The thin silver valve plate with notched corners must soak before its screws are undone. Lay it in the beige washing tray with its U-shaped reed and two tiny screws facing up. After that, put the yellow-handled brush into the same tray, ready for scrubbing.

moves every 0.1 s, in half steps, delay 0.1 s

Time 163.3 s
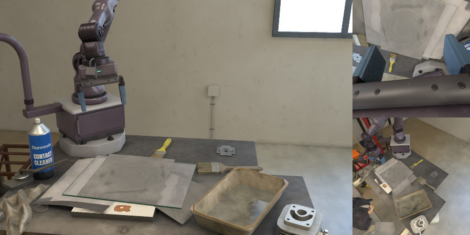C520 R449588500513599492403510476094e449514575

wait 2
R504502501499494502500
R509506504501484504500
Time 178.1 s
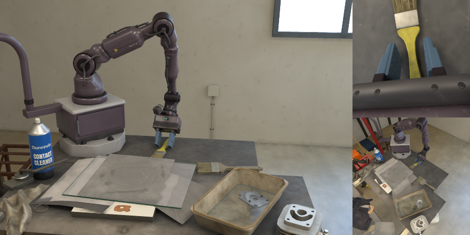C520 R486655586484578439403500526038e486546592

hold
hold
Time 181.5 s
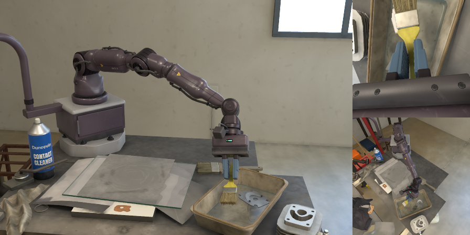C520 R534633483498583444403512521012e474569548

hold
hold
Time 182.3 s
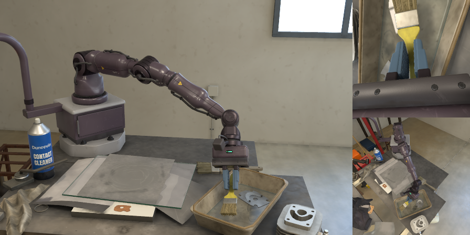C520 R534644484498582443403512521012e476576548

R500540500
R500530500
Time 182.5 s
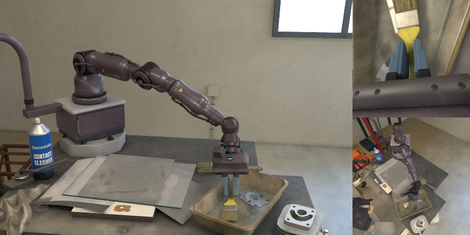C520 R534648484498582443403512521012e476581549

R500522500
R500512500
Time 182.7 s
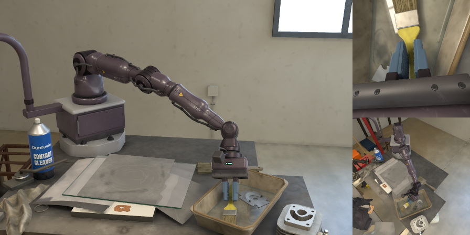C520 R534651484498582443403512521012e476583549

hold
hold
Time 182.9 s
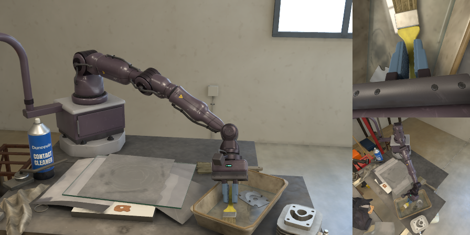C520 R534651484498582443403512521012e476584550

R500498500500500500522
hold
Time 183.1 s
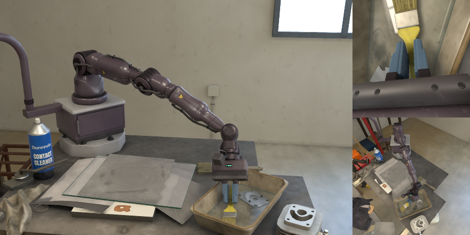C520 R534651484498582443403512521013e476584550

R500500500
hold
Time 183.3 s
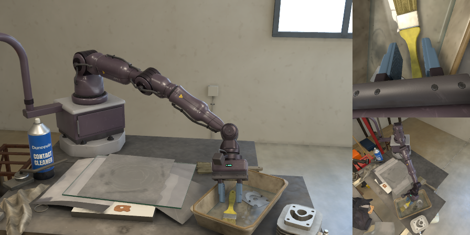C520 R534651484498582443403512521034e476584549

R500498500
R500480500
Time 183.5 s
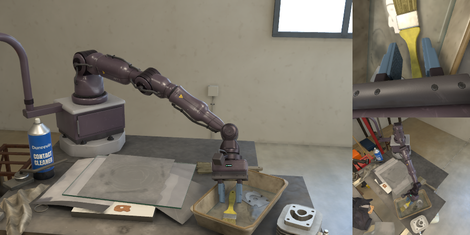C520 R534651484498582443403512521034e476583549

R500458500
R498440499
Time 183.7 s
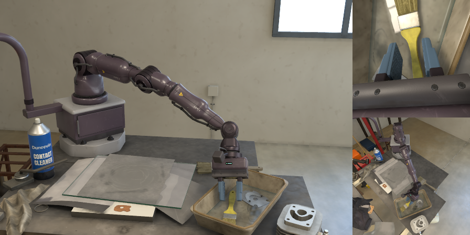C520 R534647484498582443403513521034e476579549

R495430503
R489418512e478412490
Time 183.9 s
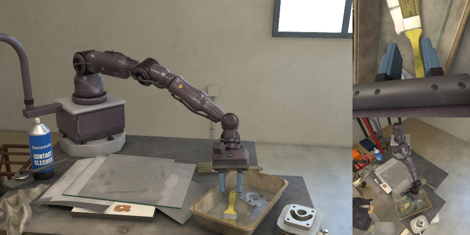C520 R534639484498582443403513521034e475572548

R480410520
R472416528
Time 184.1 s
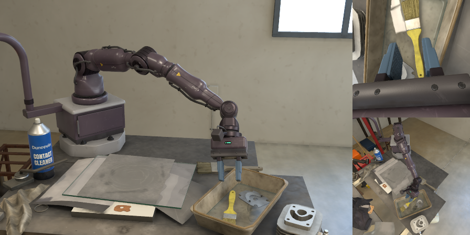C520 R531627487499582443403513521034e472561547

R467430533
R465444532
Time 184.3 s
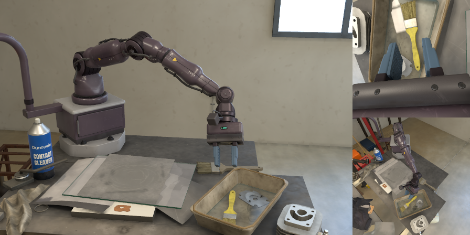C520 R528622490499582443403513521034e468551549

R470458527
R481478516
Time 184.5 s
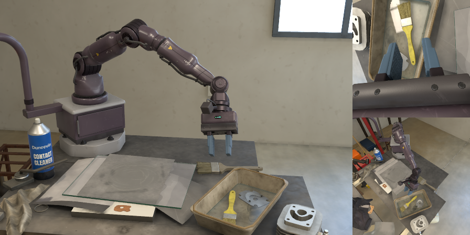C520 R525617493499582443403513521034e465544550

hold
hold
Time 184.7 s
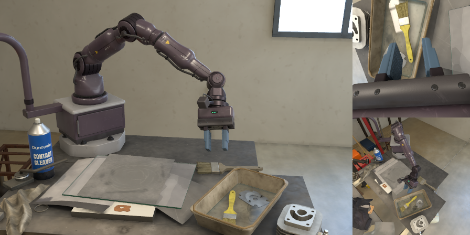C520 R524616493499582443403513521034e464543551

hold
hold
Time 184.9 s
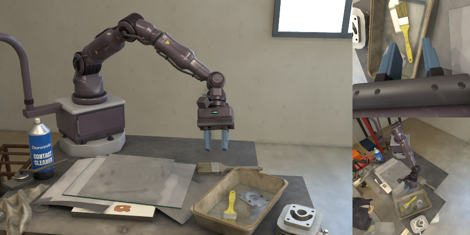C520 R524616493498582443403513521034e465543550

R500500500500500500540
R500500500500500500540
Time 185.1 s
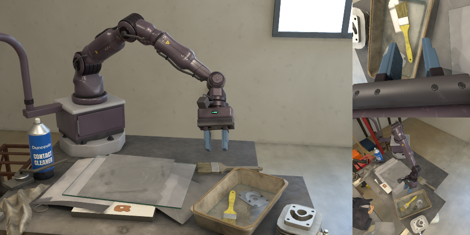C520 R524616493498582443403513521034e465543550

R500500500500500500540
R500500500500500500539
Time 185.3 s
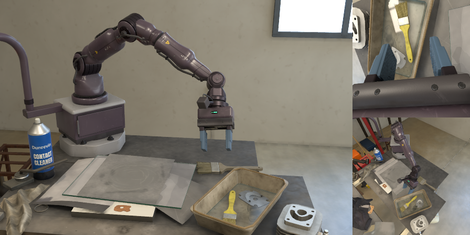C520 R524616493498582443403513521074e465543551

hold
hold
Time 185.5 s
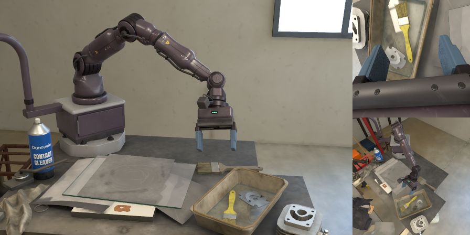C520 R524616493498582443403513521094e465543551

hold
hold
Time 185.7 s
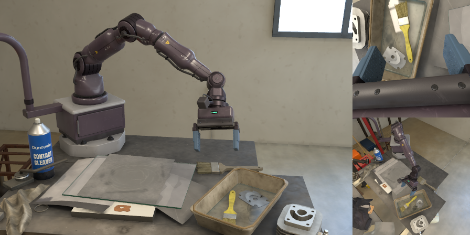C520 R524616493498582443403513521094e465543551

hold
hold
